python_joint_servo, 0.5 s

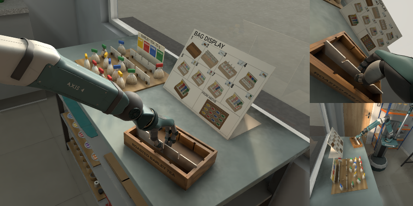R joints 77 28 102 8 -14, 204 -599 59, -12 -13 -98, 41 -91 7, 16, tips 15 31 125, 21 63 126, 4 62 125. Torso joints 473. Base. Camera -355 -358 642, 77 -28 -57, -31 -95 5
arm.servo_j([1.345, 0.490, 1.782, 0.139, -0.241])
arm.gripper.move(0.016)
arm.move_thumb(0.015, 0.031, 0.125)
arm.move_index(0.021, 0.063, 0.126)
arm.move_middle(0.004, 0.062, 0.125)
torso.move(0.473)
base.move(0.000, 0.000, 0.000)

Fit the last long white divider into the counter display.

arm.servo_j([1.328, 0.458, 1.725, 0.177, -0.152])
arm.gripper.move(0.018)
arm.move_index(0.021, 0.064, 0.126)
arm.move_middle(0.004, 0.064, 0.125)
